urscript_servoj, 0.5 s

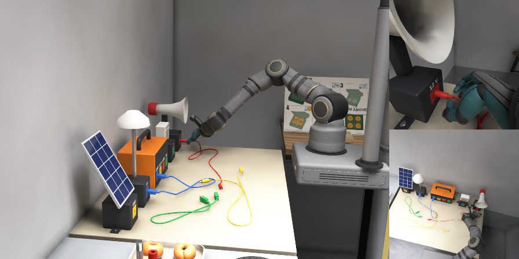R joints 45 61 44 95 55 -58 0, 611 -196 34, 70 -5 -72, -8 -100 0, 11, tips 15 23 90, 14 56 91, 5 36 63. Torso joints 528. Base. Camera 322 1693 579, 13 -96 -25, -99 -14 1
servoj([0.7908, 1.0691, 0.7742, 1.6656, 0.9525, -1.0089, 0.0004])
rq_move(221)
set_thumb([0.015, 0.023, 0.090])
set_index([0.014, 0.056, 0.091])
set_middle([0.005, 0.036, 0.063])
set_torso([0.528])
set_base([0.000, 0.000, 0.0000])

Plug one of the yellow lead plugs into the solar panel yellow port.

servoj([0.8554, 0.9592, 0.8075, 1.7996, 0.9794, -1.0129, 0.0224])
rq_move(222)
set_thumb([0.015, 0.022, 0.090])
set_index([0.015, 0.056, 0.091])
set_base([0.000, 0.000, 0.0003])
